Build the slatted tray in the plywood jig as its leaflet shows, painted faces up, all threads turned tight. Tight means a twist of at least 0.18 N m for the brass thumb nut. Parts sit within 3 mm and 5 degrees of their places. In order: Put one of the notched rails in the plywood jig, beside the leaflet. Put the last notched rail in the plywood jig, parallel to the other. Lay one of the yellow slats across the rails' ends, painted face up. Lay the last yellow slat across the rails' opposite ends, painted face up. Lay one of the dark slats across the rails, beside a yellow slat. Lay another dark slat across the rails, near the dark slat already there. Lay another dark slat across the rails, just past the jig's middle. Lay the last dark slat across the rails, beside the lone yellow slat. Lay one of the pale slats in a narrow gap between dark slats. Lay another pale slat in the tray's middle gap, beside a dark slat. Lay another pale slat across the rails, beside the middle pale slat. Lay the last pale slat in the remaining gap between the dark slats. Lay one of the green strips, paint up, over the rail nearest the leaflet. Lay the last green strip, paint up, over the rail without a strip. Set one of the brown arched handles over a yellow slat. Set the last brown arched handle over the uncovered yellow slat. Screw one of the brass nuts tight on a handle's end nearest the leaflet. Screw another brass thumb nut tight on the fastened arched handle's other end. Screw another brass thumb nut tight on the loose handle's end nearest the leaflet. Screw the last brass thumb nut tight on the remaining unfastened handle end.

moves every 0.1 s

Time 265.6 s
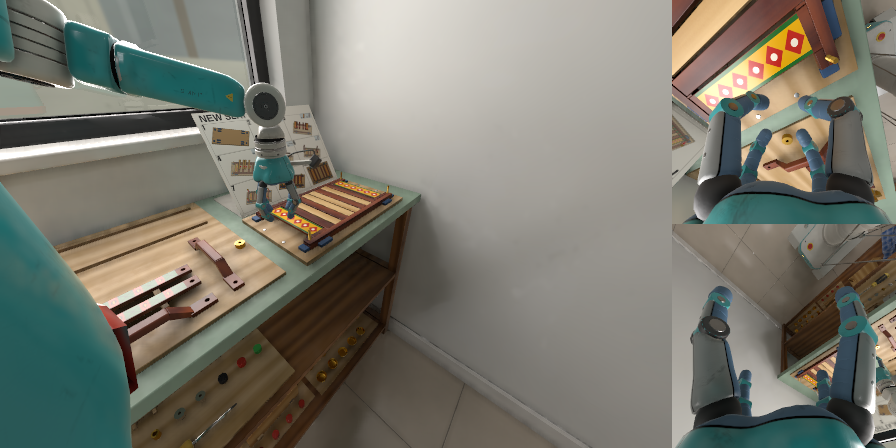C532 R576483283500600500426500567126t500427623i572500623m500572623r428500623e606458224 L470559359500600500592500460046t500530623i530500624m500470623r470500623e405486332 E542532

L473498471500462500500
L480499478499472500500
L487499486499482500500
L494499492500490500500
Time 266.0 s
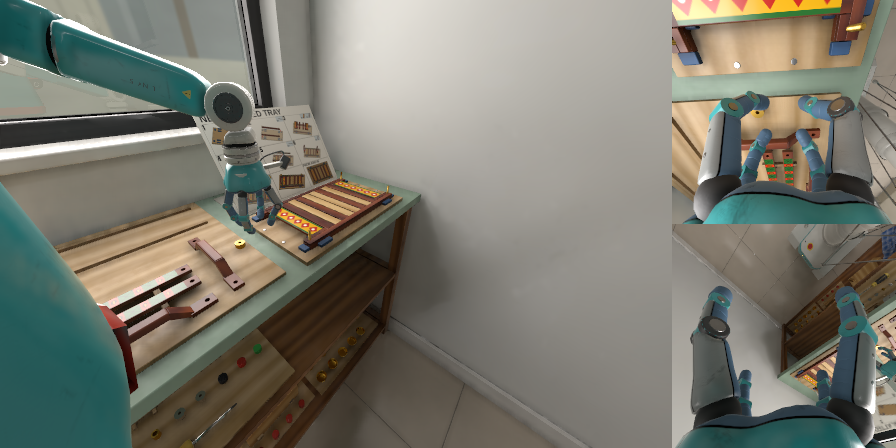C532 R576483283500600500426500567126t500427623i572500623m500572623r428500623e606458224 L461559349500600500600500502046t500530623i530500623m500470623r470500623e397480328 E542532

hold
hold
hold
B497500500
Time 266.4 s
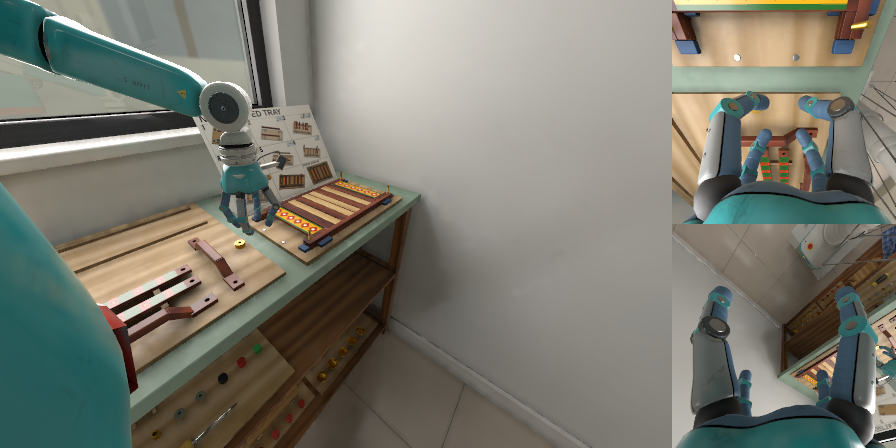C532 R576483283500600500426500567126t500427623i572500623m500572623r428500623e606458224 L461559349500600500600500506046t500530623i530500623m500470623r470500623e396479327 E542532

B487500500
L498498499500500500500 B473500500
B460500500
B450500500
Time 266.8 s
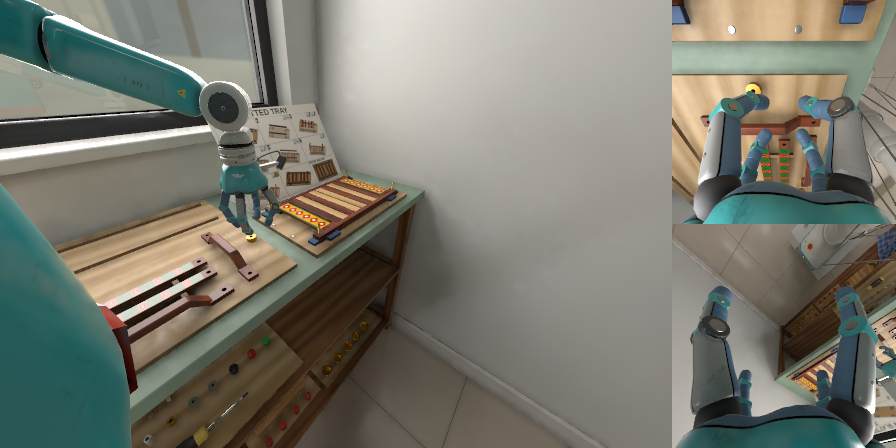C532 R576484283500600500426500567126t500427623i572500623m500572623r428500623e603458221 L460559348500600500600500506046t500530623i530500623m500470623r470500623e394479324 E542532

B443500500
B440500500
B441500500
B446500500
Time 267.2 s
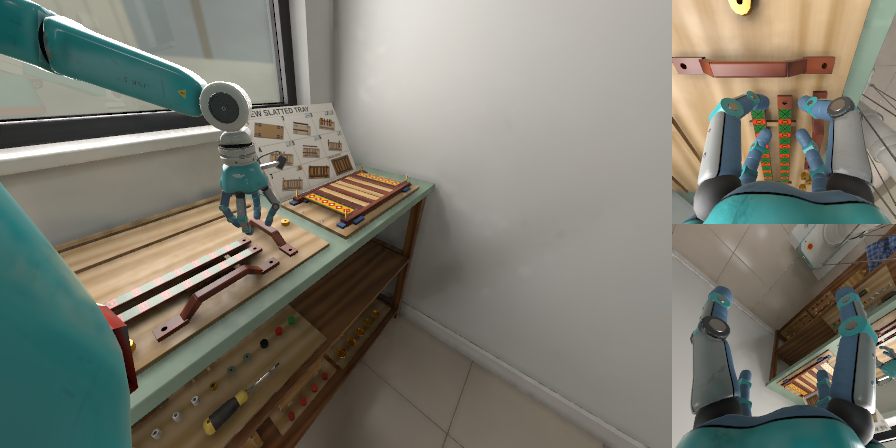C532 R576483283500600500426500567126t500427623i572500623m500572623r428500623e606458224 L460559349500600500600500506046t500530623i530500623m500470623r470500623e396479327 E542532

B455500501
B467500501
B481500501
hold
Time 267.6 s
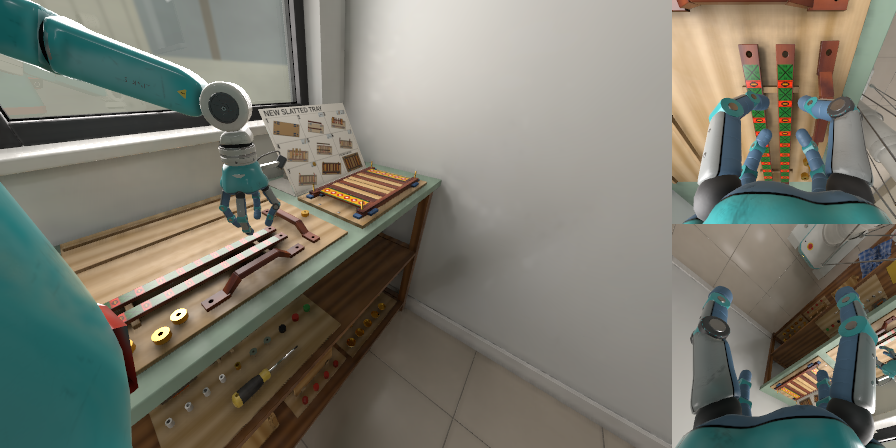C532 R576483283501600500426500567126t500427623i572500623m500572623r428500623e606458224 L461559349500600500600500506046t500530623i530500623m500470623r470500623e397479328 E542532

hold
hold
hold
hold
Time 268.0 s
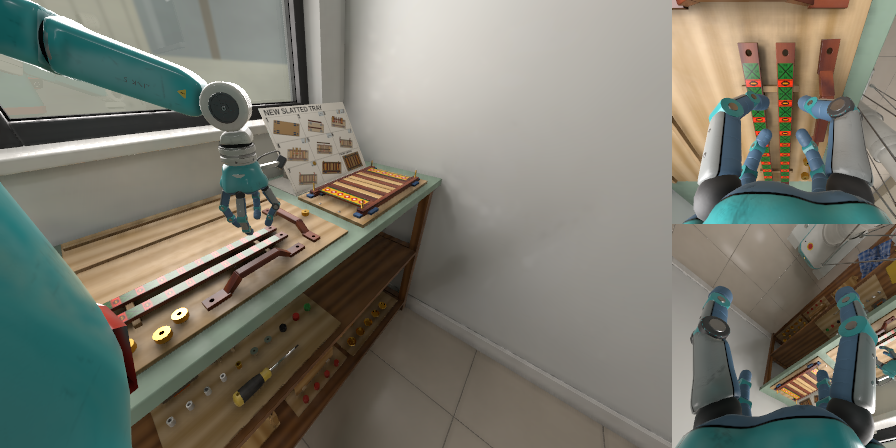C532 R576483283500600500426500567126t500427623i572500623m500572623r428500623e606458224 L460559349500600500600500506046t500530623i530500623m500470623r470500623e396479327 E542532

hold
hold
L500501500t500502501i502500500m500498500r498500500 B500500500
L501504500
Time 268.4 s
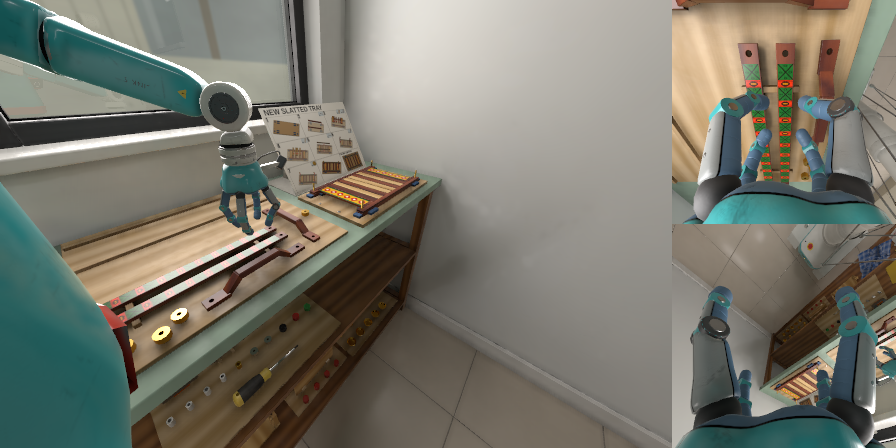C532 R576483283500600500426500567126t500427623i572500623m500572623r428500623e606458224 L460560349500600500600500506047t500530623i530500624m500470623r470500623e396479327 E542532

L500509499t500502500
L500513500
L499512500
L499508499
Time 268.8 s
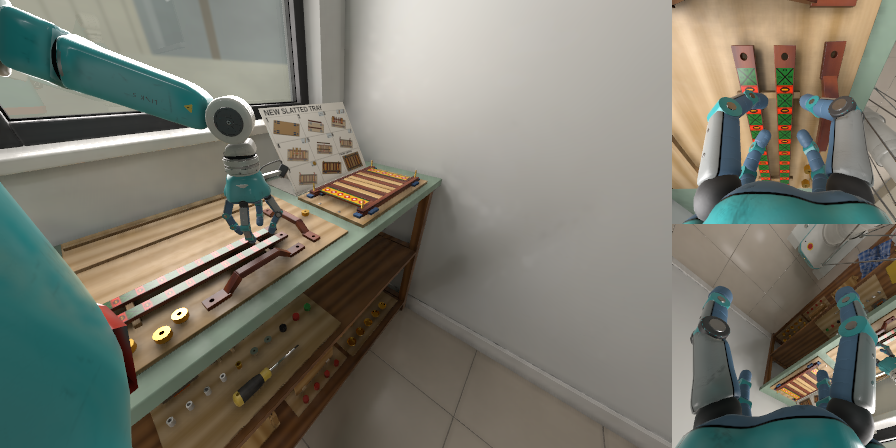C532 R576483283500600500426500567126t500427623i572500623m500572623r428500623e606458224 L461565349500600500600500506050t500532623i532500624m500468623r468500624e397483327 E542532

L499503499
hold
hold
L498499498
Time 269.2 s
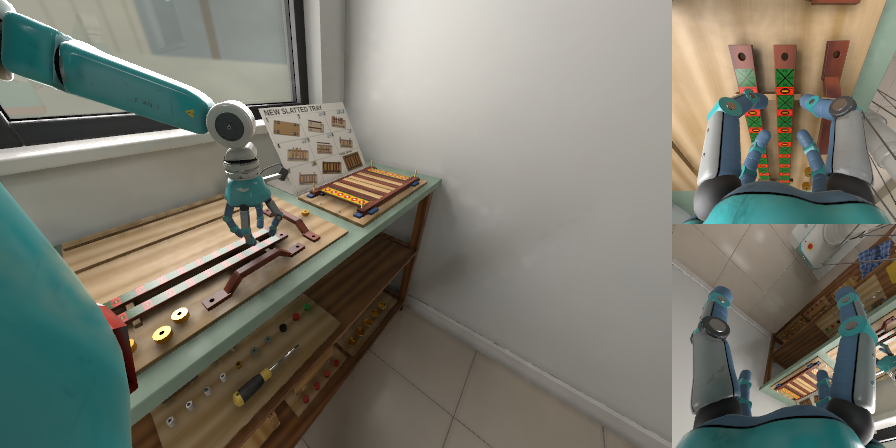C532 R576483283500600500426500567126t500427623i572500623m500572623r428500623e606458224 L461566349500600500600500506050t500532623i532500624m500468623r468500624e397484327 E542532

L496499495
L492500491
L489501487
L485502482
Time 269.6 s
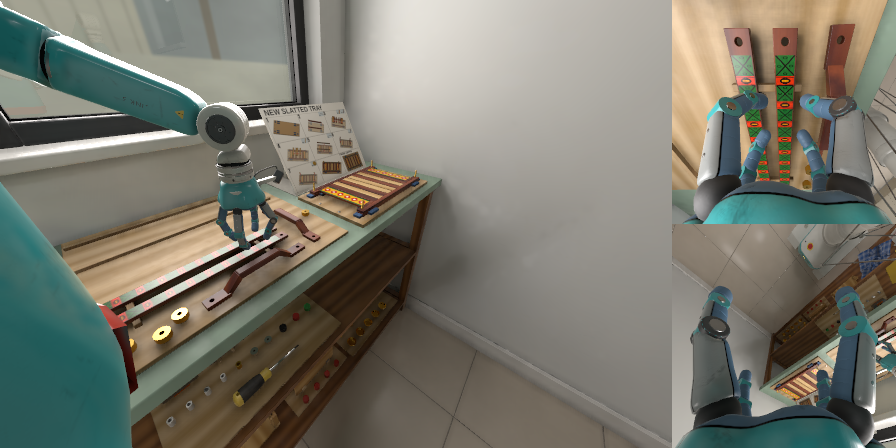C532 R576483283500600500426500567126t500427623i572500623m500572623r428500623e606458224 L458566346500600500600500506050t500532623i532500624m500468623r468500624e395482326 E542532

L482503479
L478504475
L476505472
L477504473
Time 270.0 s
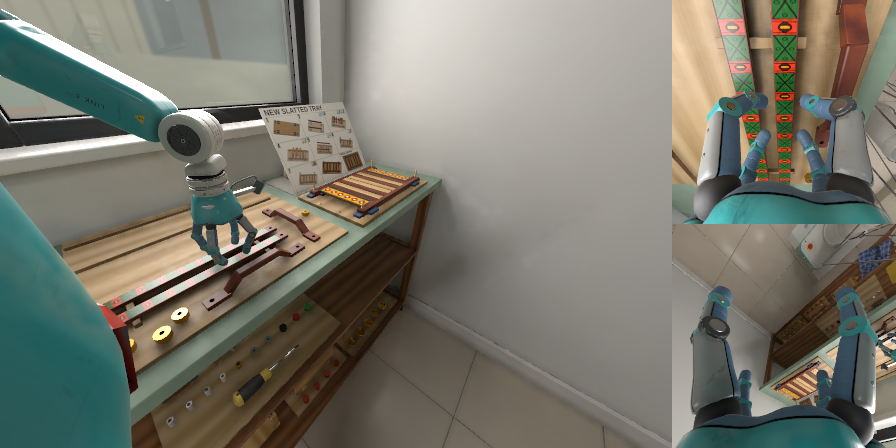C532 R576483283500600500426500567126t500427623i572500623m500572623r428500623e606458224 L449569336500600500600500506050t500532623i532500624m500468623r468500624e390476322 E542532

L480504477
L485507483
L491510489
L496509495
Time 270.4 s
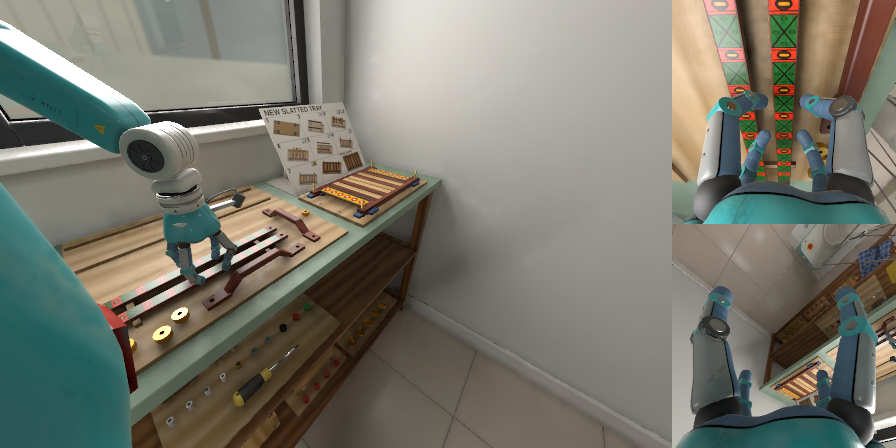C532 R576483283500600500426500567126t500427623i572500623m500572623r428500623e606458224 L443572328500600500600500506050t500532623i532500624m500468623r468500624e387473320 E542532

L499506498
L499503499
hold
hold
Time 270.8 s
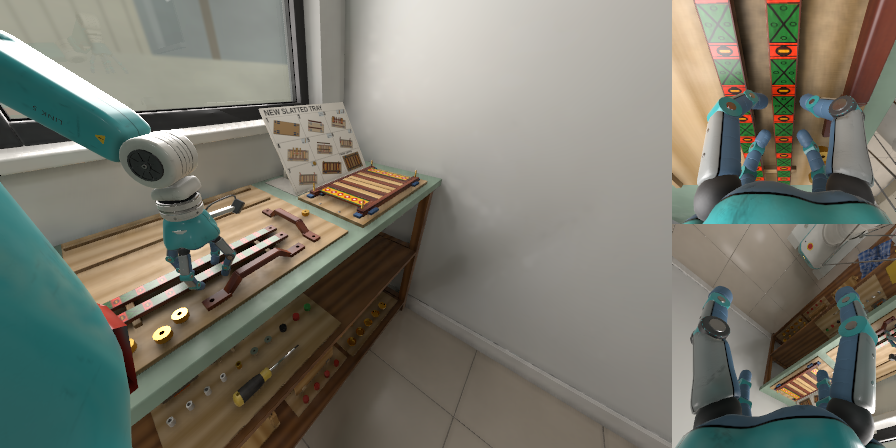C532 R576483283500600500426500567126t500427623i572500623m500572623r428500623e606458224 L442574328500600500600500506050t500532623i532500624m500468623r468500624e387474320 E542532

hold
Lt500495500i494500500m500506500r506500500
hold
Lt500495500i494500500m500506500r506500500
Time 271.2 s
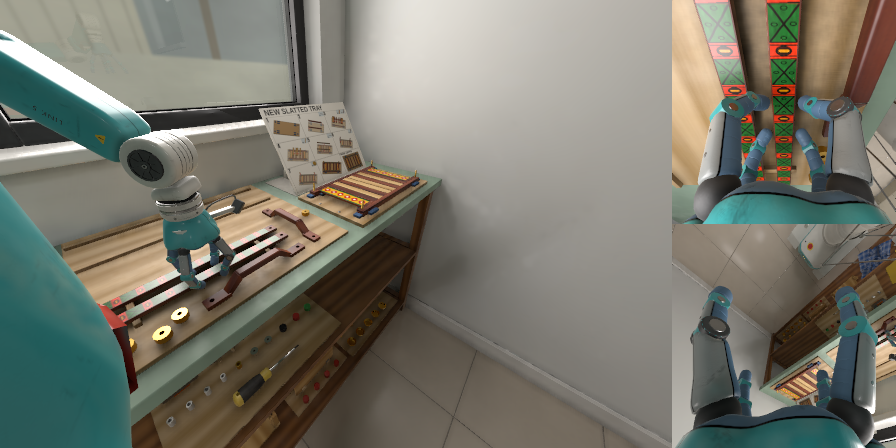C532 R576483283500600500426500567126t500427623i572500623m500572623r428500623e606458224 L442574328500600500600500506043t500528623i528500624m500472624r472500624e387474320 E542532

Lt500495500i494500500m500506500r506500500
Lt500495500i494500500m500506500r506500500
Lt500495500i496500500m500506500r504500500
Lt500496498i492500497m500508497r508500497
L500499500t500487494i479500490m500520490r520500490
Lt500480489i469500482m500530482r530500482
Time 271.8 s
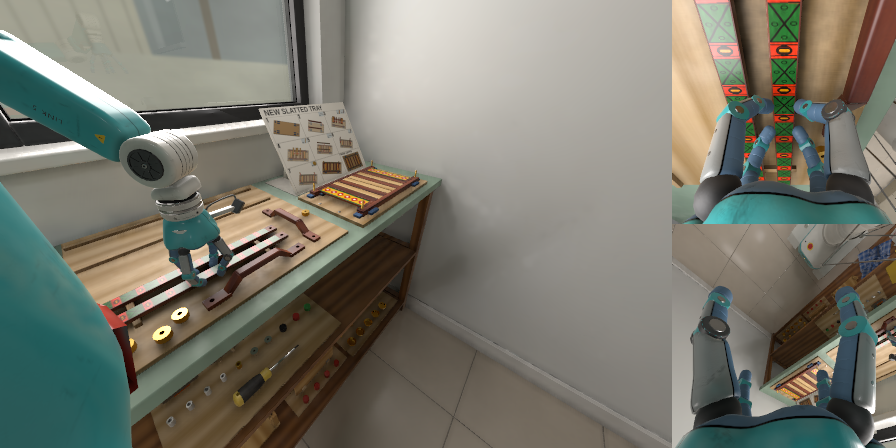C532 R576483283500600500426500567126t500427623i572500623m500572623r428500623e606458224 L442574328500600500600500506032t500523623i523500623m500478623r477500623e387474320 E542532

Lt500479489i469500481m500530481r532500481
L500498499t500482490r531500481
L500494499
L500485500
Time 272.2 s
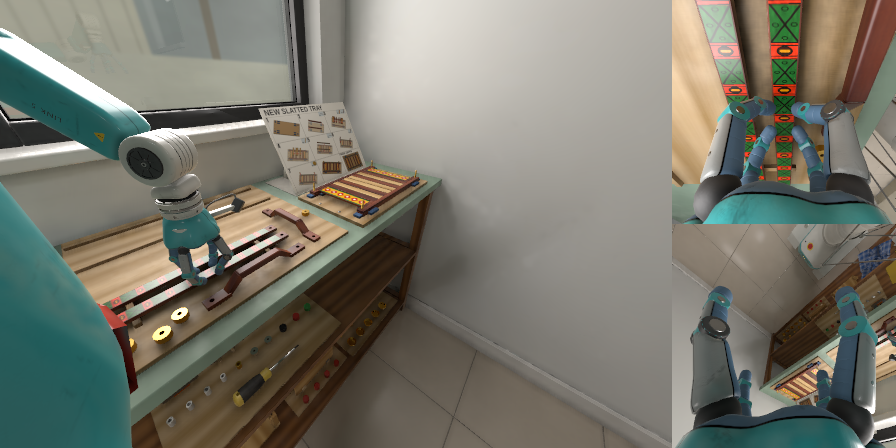C532 R576483283500600500426500567126t500427623i572500623m500572623r428500623e606458224 L442573328500600500600500506028t500520621i521500623m500479623r478500623e387474320 E542532

L500476500
L501469504
L503465511
L506471518
